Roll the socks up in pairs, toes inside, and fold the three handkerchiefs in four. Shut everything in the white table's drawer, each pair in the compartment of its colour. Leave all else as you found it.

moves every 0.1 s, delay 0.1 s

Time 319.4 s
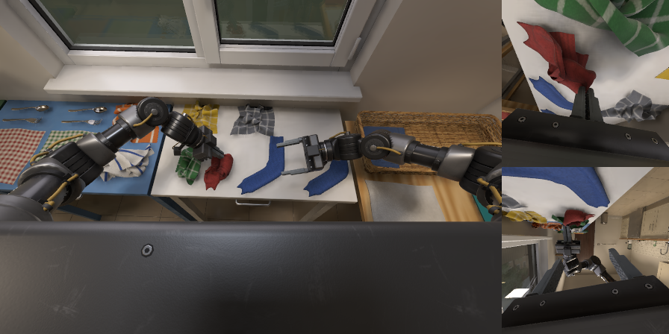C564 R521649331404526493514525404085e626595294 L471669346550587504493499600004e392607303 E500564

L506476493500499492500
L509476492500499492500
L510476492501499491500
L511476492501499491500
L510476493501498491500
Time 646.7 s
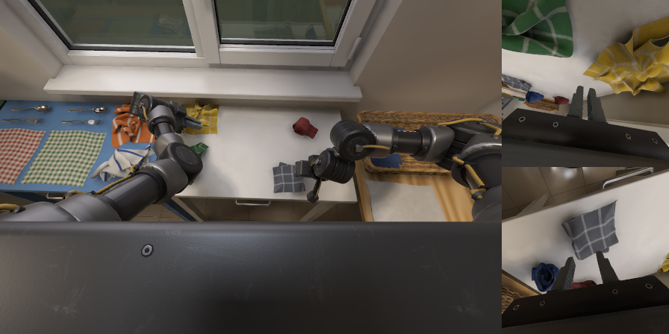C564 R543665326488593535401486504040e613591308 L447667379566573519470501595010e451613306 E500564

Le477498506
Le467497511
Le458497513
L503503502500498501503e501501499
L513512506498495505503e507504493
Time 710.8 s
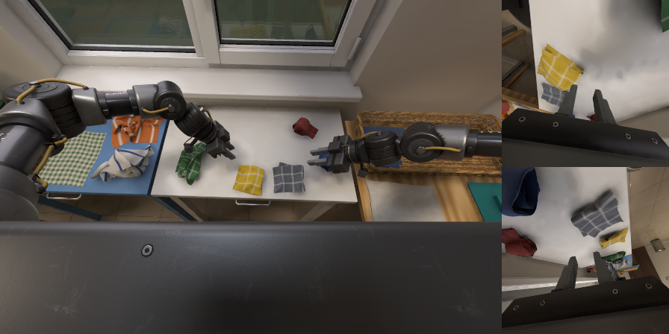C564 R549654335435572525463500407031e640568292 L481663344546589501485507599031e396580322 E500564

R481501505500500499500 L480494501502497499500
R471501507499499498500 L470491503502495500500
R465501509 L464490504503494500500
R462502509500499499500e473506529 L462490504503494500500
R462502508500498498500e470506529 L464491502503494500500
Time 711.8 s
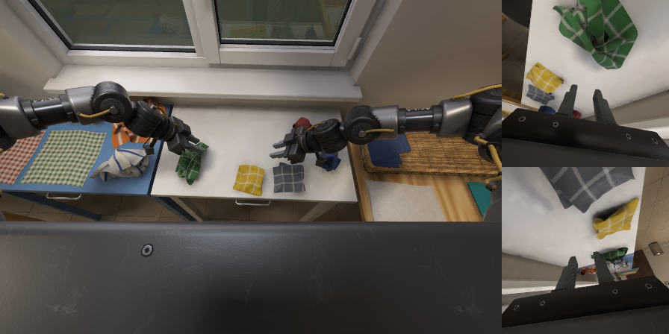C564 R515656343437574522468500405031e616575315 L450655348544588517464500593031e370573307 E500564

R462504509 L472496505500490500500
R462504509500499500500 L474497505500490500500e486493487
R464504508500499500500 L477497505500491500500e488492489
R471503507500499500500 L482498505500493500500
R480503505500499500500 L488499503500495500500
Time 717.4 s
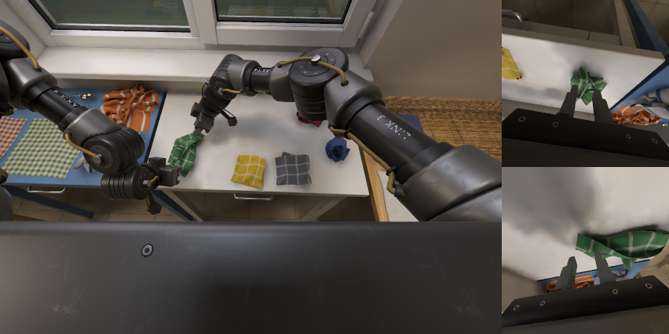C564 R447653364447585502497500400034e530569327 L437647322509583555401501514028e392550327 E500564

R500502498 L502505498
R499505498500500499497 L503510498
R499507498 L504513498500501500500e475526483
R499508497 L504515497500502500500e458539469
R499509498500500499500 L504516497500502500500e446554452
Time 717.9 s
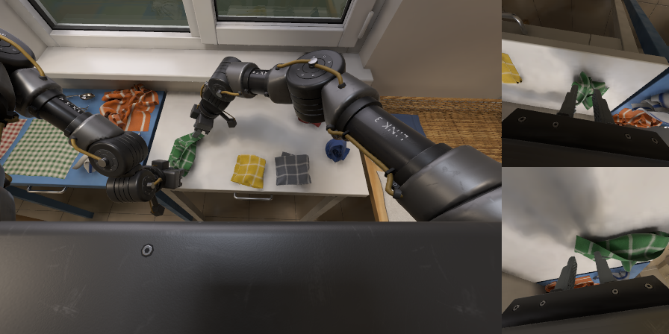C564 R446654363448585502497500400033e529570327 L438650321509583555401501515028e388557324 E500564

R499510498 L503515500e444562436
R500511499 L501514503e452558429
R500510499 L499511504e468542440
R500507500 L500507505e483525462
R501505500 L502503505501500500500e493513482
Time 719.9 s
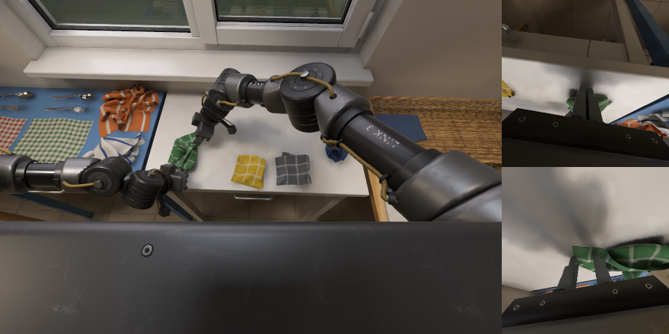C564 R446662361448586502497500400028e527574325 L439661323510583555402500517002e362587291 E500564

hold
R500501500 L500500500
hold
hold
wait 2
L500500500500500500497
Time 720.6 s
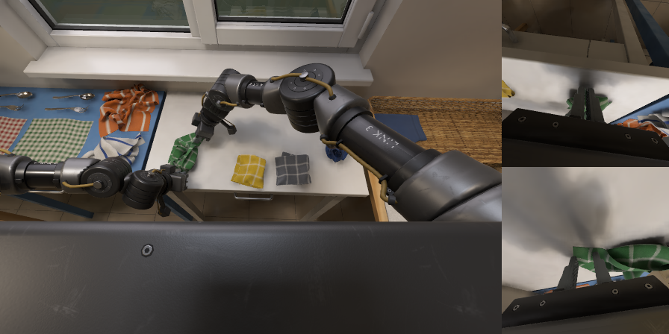C564 R446662361448586502497500400028e527574324 L439661323510583555402500517006e362587291 E500564

hold
hold
L500500500500500500505
hold
L500500500500500500505
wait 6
R500502500
R499502500500500499495
hold
L500500500
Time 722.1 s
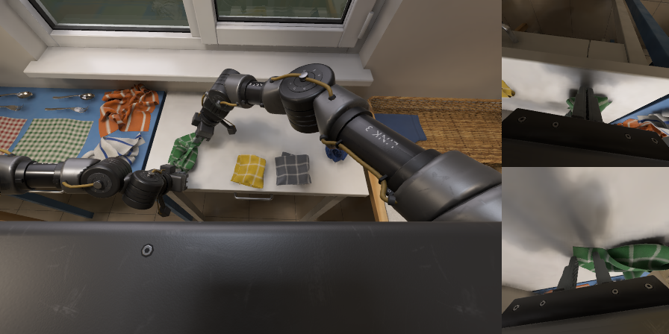C564 R446662361449586502497500400028e526574324 L439661323510583555402500518002e362587291 E500564

R500503500
hold
hold
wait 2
R500504500
hold
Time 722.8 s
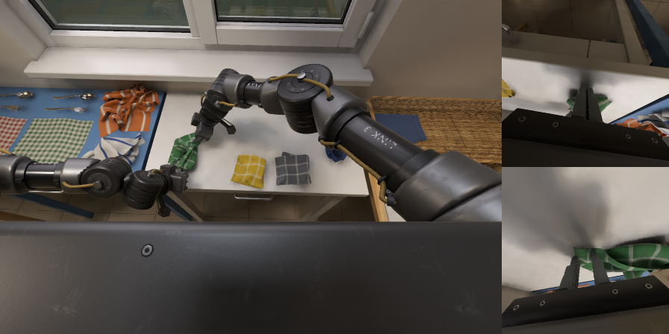C564 R446662361449586502497500400023e525574324 L439661323510583555402500518002e362587291 E500564

R500503500
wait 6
R500504500
hold
hold
R500503500
hold
hold
hold
hold
hold
R500504500
hold
hold
R500503500
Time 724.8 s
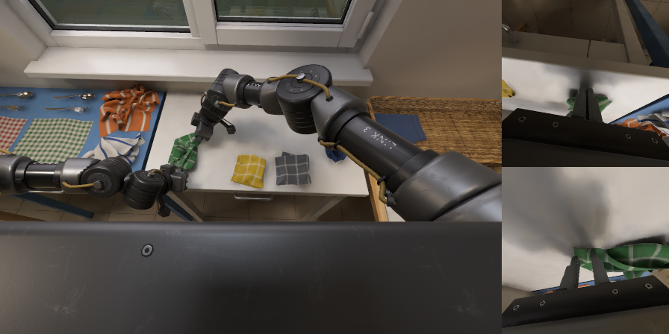C564 R446662362449586501497500400023e525574324 L439661323510583555402500518002e362587291 E500564

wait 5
R500504500
hold
hold
hold
hold
R501503500
hold
R500504500
hold
hold
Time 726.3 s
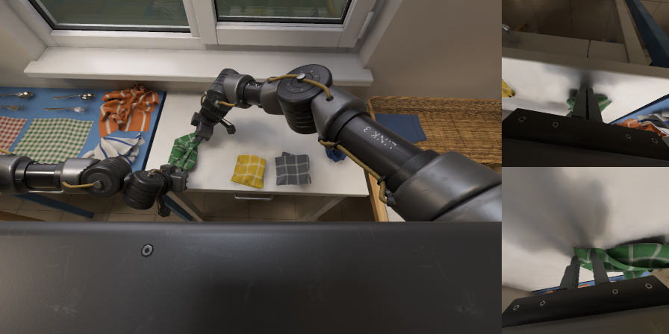C564 R446662362449586502497500400023e525574324 L439661323510583555402500518002e362587291 E500564

R501503500
hold
R500504500
hold
hold
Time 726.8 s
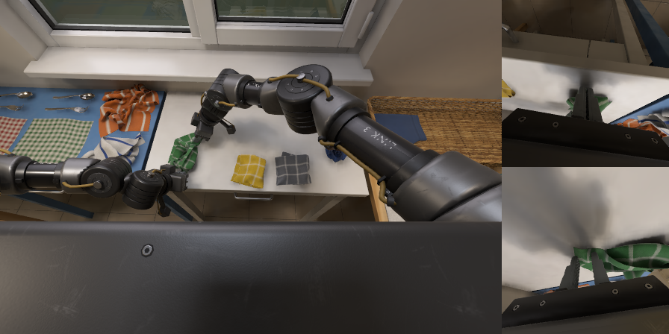C564 R446662362449586502497500400023e525574324 L439661323510583555402500518002e362587291 E500564

R501503499500500500495
hold
R500504500
R500504500500500499497
R501503500
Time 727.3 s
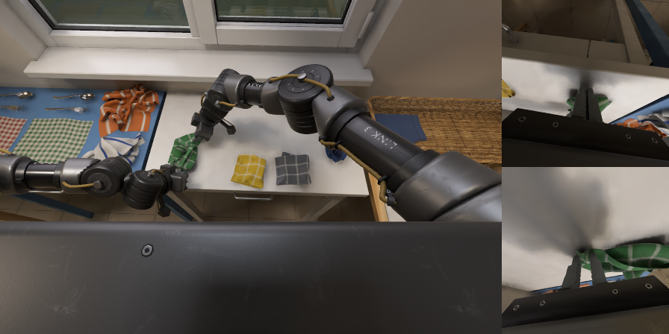C564 R446662361448586502497500400016e525574324 L439661323510583555402500518002e362587291 E500564

hold
R501504500500500500495
hold
hold
hold
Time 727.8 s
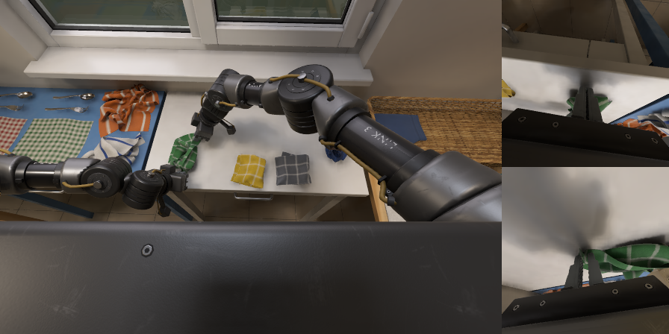C564 R446662361448586502497500400011e526575324 L439661323510583555402500518002e362587291 E500564

R501504500500500499497
hold
R501504500500500500497
hold
hold
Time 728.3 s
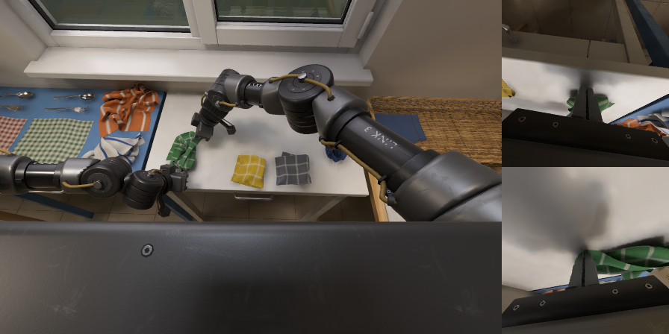C564 R446662361448586502497500400002e526575324 L439661323510583555402500518002e362587291 E500564

R501504500500500499500
hold
hold
R501501500 L500498501
R501495500e498493498 L500492501e499493499
R500486500e497485498 L500484500e499485497
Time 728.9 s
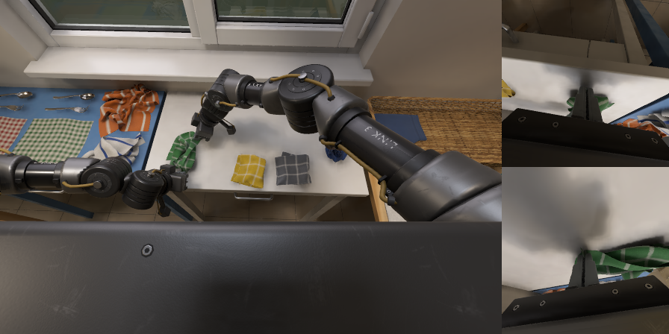C564 R446662361449586502497500400002e526574324 L439660323510583555402500517002e362586291 E500564

R500477500e499477500 L500476499e500476501
R501472499e502474502 L501472499e502471508
R501472500e502474502 L501473500e502471509
R501476500e500476501 L500476501e501475503
R500479500e499478499 L500479500e500479499
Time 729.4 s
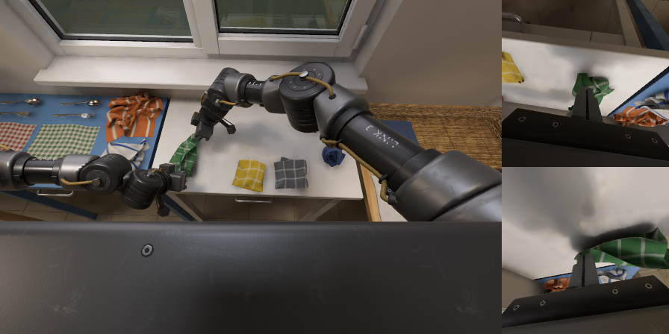C564 R446661361449586502497500400002e526574325 L439659323510583555402500518002e363585293 E500564

R500482499e497481498 L500483500e498483493
R499489499e496488497 L500489500e497490491
Le498497494
hold
hold
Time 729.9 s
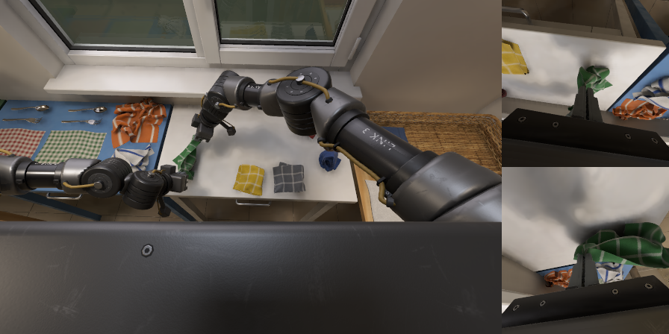C564 R446663361449586502497500400002e525575324 L439661323510583555402500517002e362587291 E500564

hold
hold
hold
R505494500500502501500 L499495500501503500500
R510489500500505502500 L498489501502508499500
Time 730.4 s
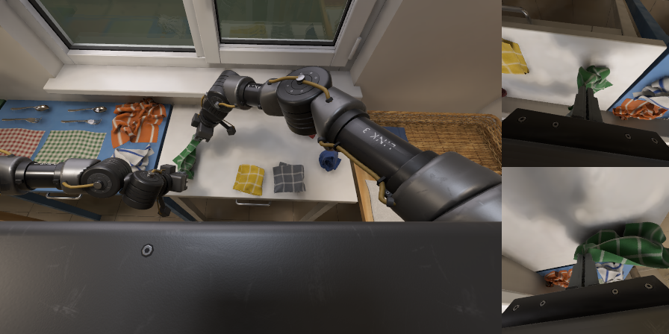C564 R446663361449586502497500400002e525575324 L439661323510583555402500518002e362587290 E500564

R515484499500508503500 L498484502503512499500
R516480497501509504500 L498480504504514499500
R517478498501510504500 L497479504503515498500
R516479498500510504500 L496479505503515498500
R515480497500510504500 L495480505503515499500
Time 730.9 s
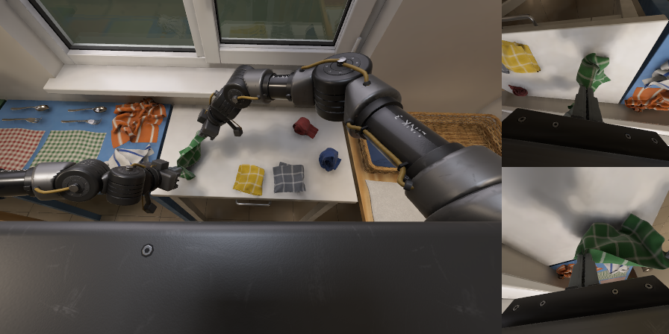C564 R453654361445583511483501402002e544572331 L437653324523580555407500538002e354581281 E500564

R514480496500510504500 L495480505503515499500
R513480495501509504500e526494504 L495480506503515498500
R512480495501509504500e524494503 L495480507503515498500
R512481494501508503500e522495502 L494479507502515498500
R511481494501508503500e518494502 L493480508501515499500
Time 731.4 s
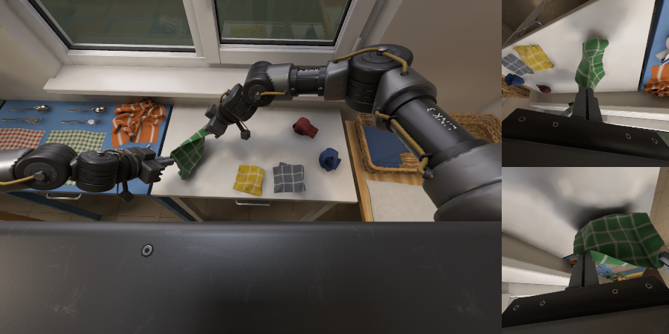C564 R460643359442579522465500406002e559570333 L435642327540576551422500562002e347569274 E500564

R511481493501508503500 L493480510501515499500
R511482491501508503500 L493479510501515498500
R510482490501508502500 L493479510501515498500
R508482490501507502500 L494480511501516498500e498485501
R506483490501507502500 L495483511501516499500
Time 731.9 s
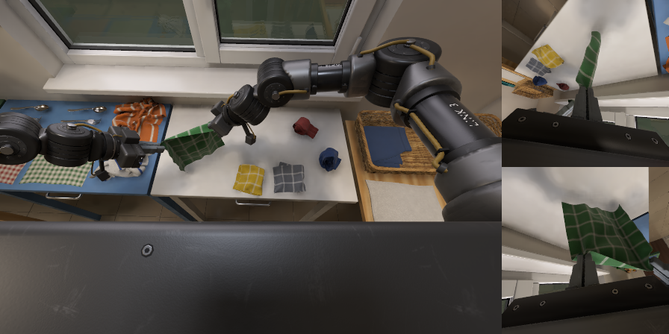C564 R466633354442575532451500413002e568567334 L431631332555573540442500581002e344560271 E500564

R506485489501508502500 L496484512501515499500
R504486488501507502500 L497485512501515499500
R503487487501507502500 L497486512501515499500
R503487485501507501500e490490502 L498487513500515499500
R502488485501506501500e488489502 L498488513500515499500
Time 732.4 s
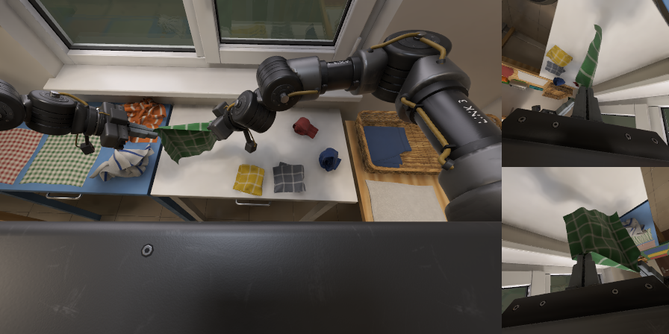C564 R469626349444572541441500419002e569564334 L429623338565572525465499594002e345556275 E500564

R501491488501505501500e488489502 L499490510500512500500
R501495491500504501500e490492501 L500494507500508500500
R501497495500502500500e495498501 L501497504500504500500
Re497499500 L500499501
hold
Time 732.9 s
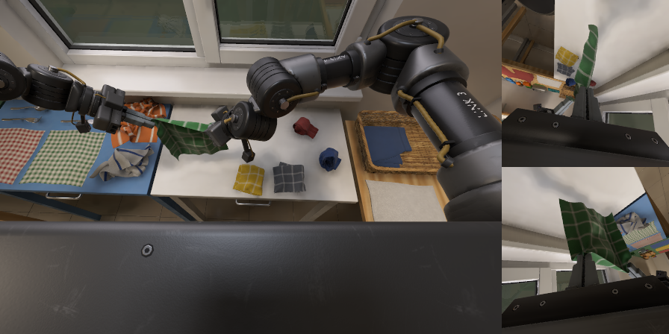C564 R470620342447570547434500425002e564560335 L428618343570571511485500599002e348554283 E500564

hold
hold
hold
R500500500
R500501499
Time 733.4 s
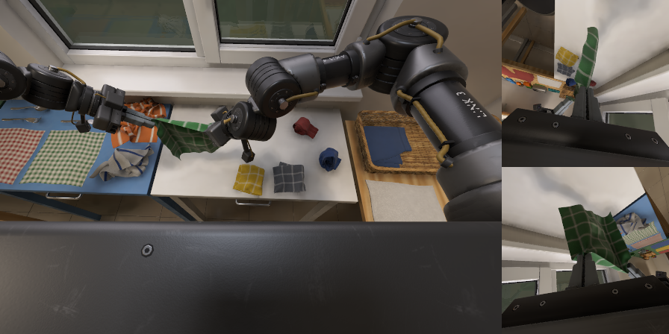C564 R470621342447571547434500425002e564559335 L428618343570571511485500599002e348554283 E500564

hold
R500500499
hold
hold
hold
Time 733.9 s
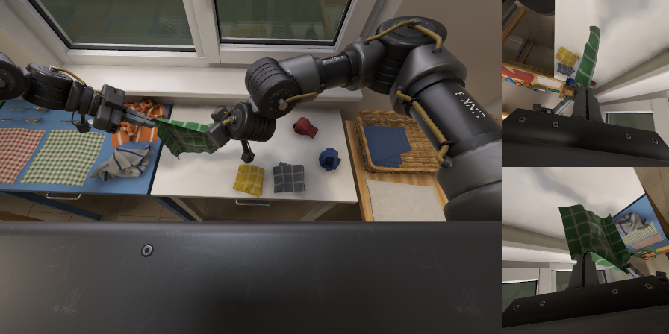C564 R470621342447571547434500425002e564560335 L428618343570571511485500599002e348554283 E500564

hold
hold
hold
hold
hold
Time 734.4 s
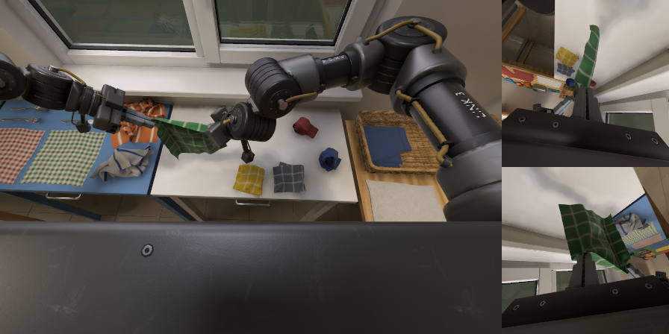C564 R470621342447571547434500425002e564559335 L428618343570571511485500599002e348554283 E500564

hold
hold
R500500500
hold
hold
hold
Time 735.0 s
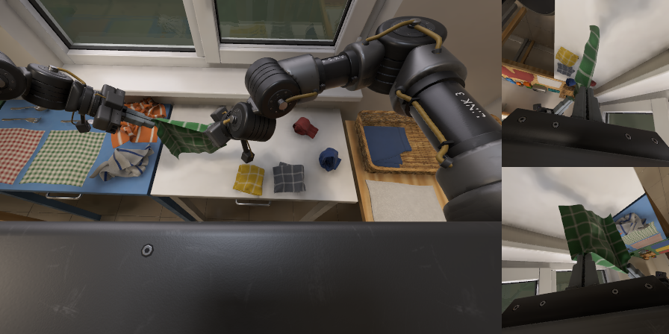C564 R470621342447571547434500425002e564560335 L428618343570571511485500599002e348554283 E500564

hold
R500501492 L499500492500502500500
R499502483500499500500 L498501483500503500500
R498503474501497500500 L497503475500504500500
R498504469501497501500 L496505469500505500500
R498506467501497501500 L496506467500505500500
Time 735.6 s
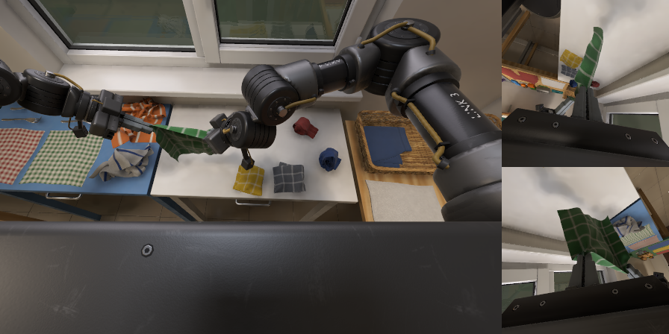C564 R469621337446571546434500424002e561560335 L428618339570571509488500599002e346554279 E500564

R499507468500497500500 L497506468500505500500
R499508468500496500500e480502498 L498507468500505500500
R499508469500496500500e479502498 L498508469499504500500
R500509469501496500500e476505496 L498509469499503500500
R500510468501496501500e476507496 L498510469500503500500
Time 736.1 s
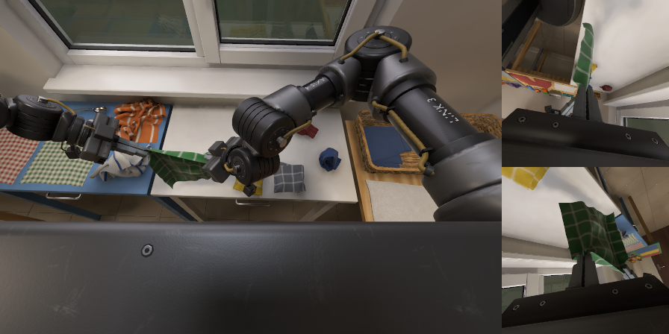C564 R468625319442569543440500420002e552563334 L426623320570571502497500600002e342554269 E500564

R500514471500495501500e489515495 L498513471500504499500
R500519476500495500500e502528495 L499518476500504500500
R502526490499498499500e519538491 L499525489
R502529504499502498500 L500528504500501502500
R503527517498506497500 L500526516500500504500
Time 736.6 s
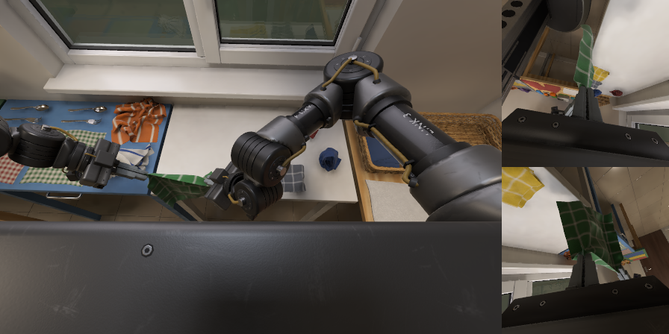C564 R468634306439569539446500416002e549575331 L425631307571571498503500600002e341555264 E500564

R502521524497509497500 L500521524500500505500
R501516528498510497500 L500516528500500504500
R501514530498510497500 L500513530500500503500e511505528
R502513531498509497500 L501512530501500503500
R503513531498508498500 L501513530501500503500
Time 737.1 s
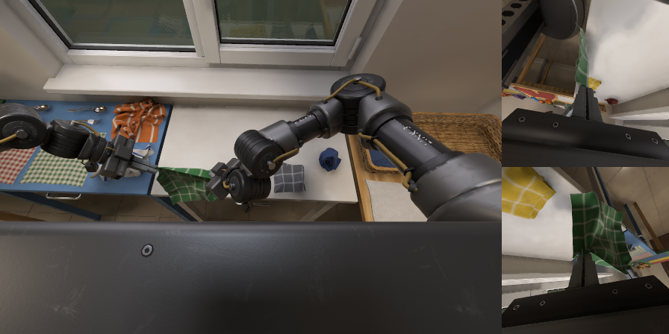C564 R468644316448573544435500424002e554582329 L425642318566575497503500600002e346561276 E500564

R503514530498508498500e505499502 L501514529500500503500
R502515529498508498500e501499501 L501514529
R501514529498507498500 L501514529500500502500
R501514529498507498500 L501514528
R501514530498507498500 L501514529501499502500
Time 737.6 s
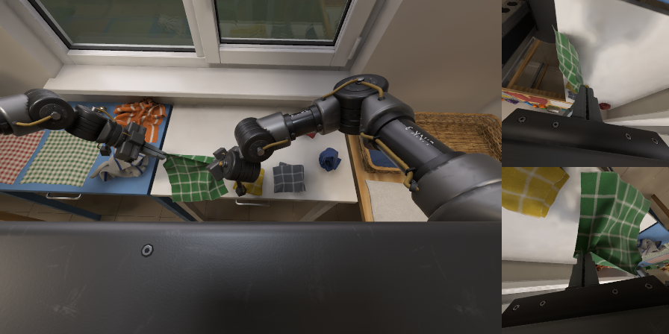C564 R469652332458577548425500434002e555583329 L426649334563577497504500600002e353565290 E500564

R501514530498507498500e496500500 L501514529
R502513529498506499500e495498500 L501514529500500502500
R501513529498506499500e496500500 L501514529500500502500
R501514529498505499500e494501499 L501513529500500502500
R501513528498505499500 L501512528501500502500
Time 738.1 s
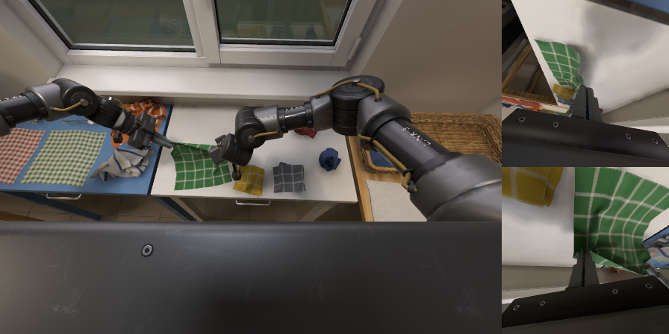C564 R470661350467580550417500445002e553583328 L426658351561579498504500600002e363569302 E500564

R501509523498504499500 L501510523501500502500
R501506515499503499500 L500507515
R501503507 L500503507
hold
hold
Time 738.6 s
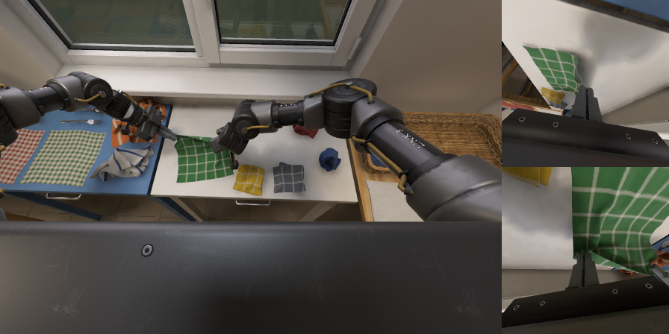C564 R470665360471582550413500450002e550584327 L427662361559581498504500600002e372572310 E500564

hold
hold
R500499501
hold
hold
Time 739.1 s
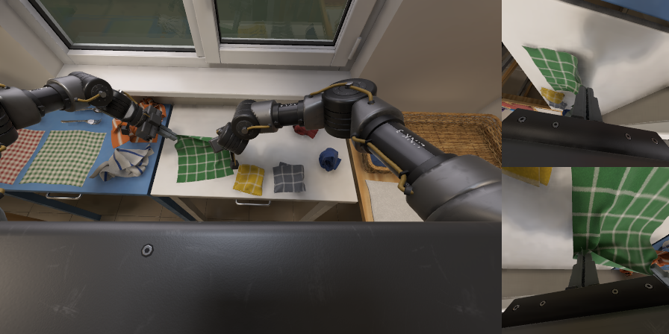C564 R470665360471582550413500450002e550584327 L427662361559581498504500600002e372572310 E500564

hold
R500500497499500500500 L499500494500499500500
R499500493499499500500 L499501488500498501500
R497501489499499499500 L498501481500496500500
R497502486498499499500 L497502477500496500500
R497503484498499499500e496501499 L498503475500496500500
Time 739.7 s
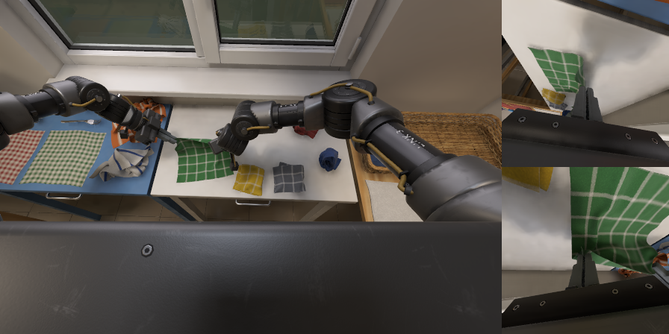C564 R470665358471582549414500449002e550585327 L426663358558581499501500600002e368572305 E500564

R499504484498499499500 L499505475499496500500
R500506484498500499500 L500507477500496500500
R501507483498501499500 L501509477500497500500
R501508483 L502510477500497499500e491503487
R501509483499501499500 L501511477500497499500
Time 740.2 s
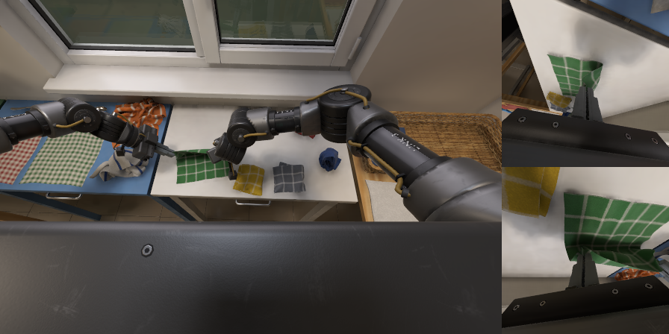C564 R469668349472585545414500448002e548587326 L426666344558581504493500600002e360574295 E500564

R501510482498501499500 L501512478500497500500
R501510482498501499500 L502512479500497500500
R502510481498501499500e496507495 L503512478500498500500
R502512481498501499500 L503513479500498500500
R502514486498501499500 L502516482500498500500
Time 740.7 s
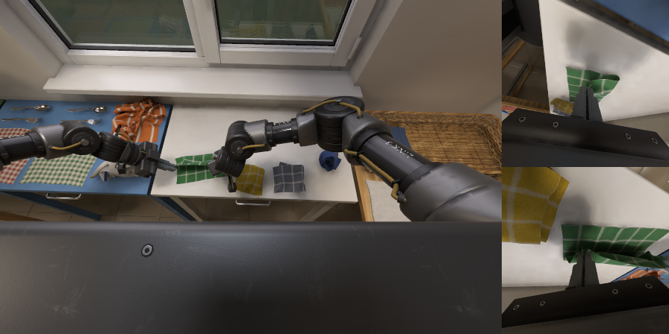C564 R469673340474586543414500450002e547592323 L427672333558581507488500599002e356577288 E500564

R503518490498502499500 L502518486500498500500
R502516495498502499500 L501516492
R501512499499501499500 L501512497
R501507501 L500506499
hold
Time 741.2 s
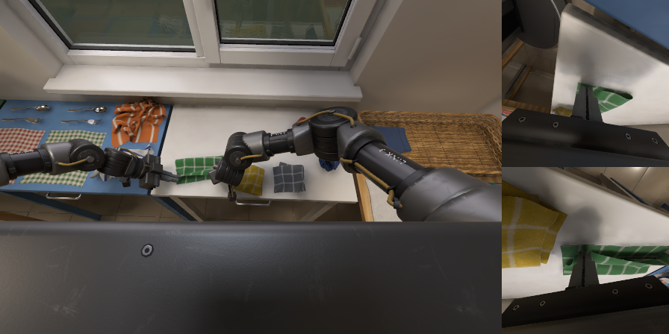C564 R470681335477588541412500452002e546597320 L428681326558581508485500599002e356581285 E500564

hold
L500500500
L500500500500500500490
R500501500
R501501499500500500508
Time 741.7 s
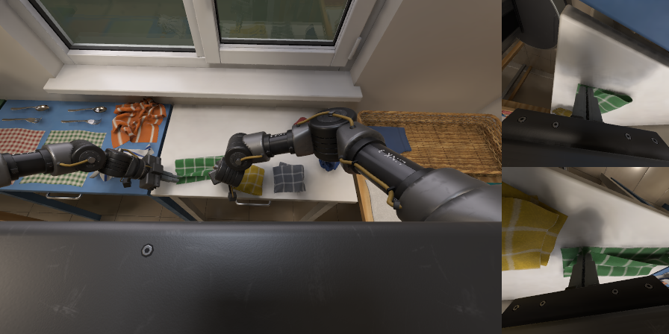C564 R470682335477588541412500452002e546597320 L427681326558581508486500599002e356582285 E500564

R502501499
R504501500500501500514 L500500499500500500510
R504501501 L500499499500500500507
R504501501500500500507 L500499499500500500514
R504501501 L500499499
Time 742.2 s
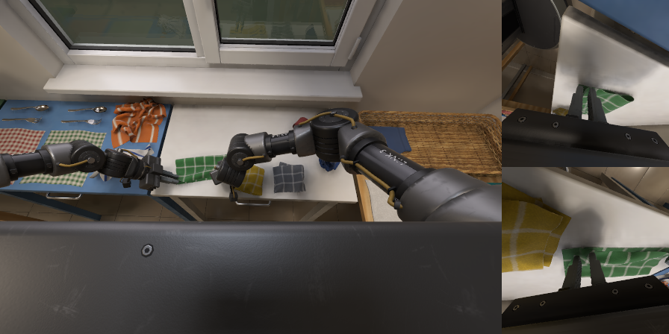C564 R472682335477588542412500453022e547597320 L427681326558581508486500599007e356582285 E500564

R504501501500500500507 L500499499500500500520
R505501502e502497503
R505501502
hold
L501499500
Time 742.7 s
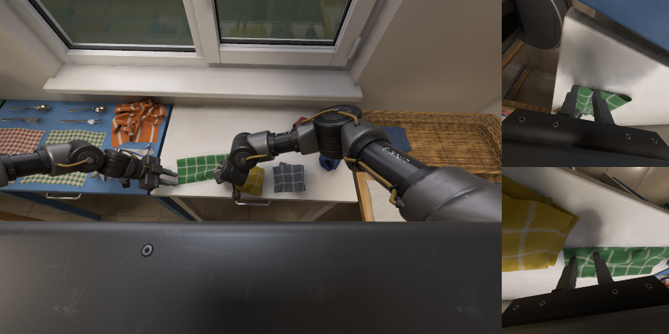C564 R474682336477588542412500453030e548596321 L427680325558581508486500599027e356581285 E500564

hold
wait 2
R500495500499500499500 L498494499
R500489500499500499497 L495488499500499500505
R500483500500499500500 L494483500500497501500
R502480500500498500500 L494481501499493502504
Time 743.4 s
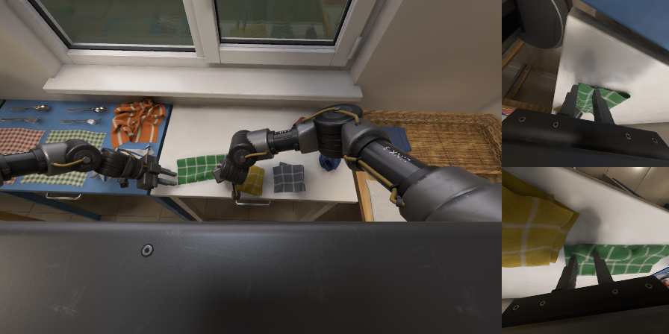C564 R474679336478589541412500452030e548595321 L426678325558581509485500599031e354579284 E500564

R504481500500496500500 L496482503499490502500
R506483500500496500500 L497485506499487502503
R510485500500496500500e511488508 L498487508499486503500
R512487501500496500500 L498489509499487503500
R511491500500496500500 L499492509500490502500
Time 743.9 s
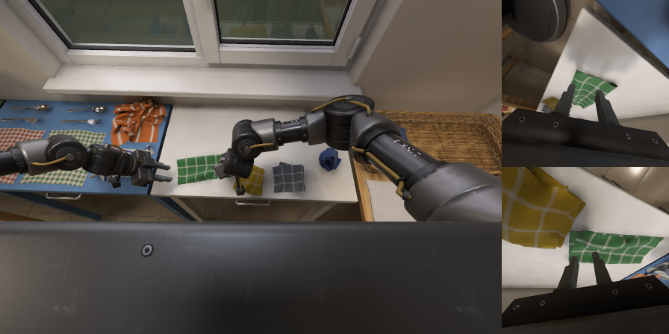C564 R476671336476588540415500448027e553591325 L424670327553583517469501595038e351575280 E500564

R509494500 L500496507500493502500
R505497500500499500500 L500498504500496501500
L500499501500499500503
hold
hold
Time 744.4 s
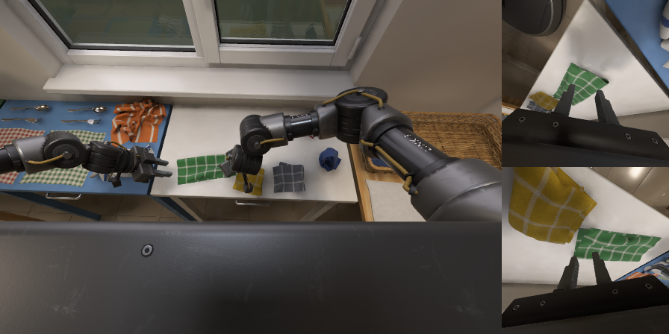C564 R480667336474588539417500444027e557588326 L424667330547585524456500590038e350574280 E500564

hold
hold
R500500500
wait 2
R503498500500498500500 L503500501499496501500
R506495501501496501500 L506500503499492501505
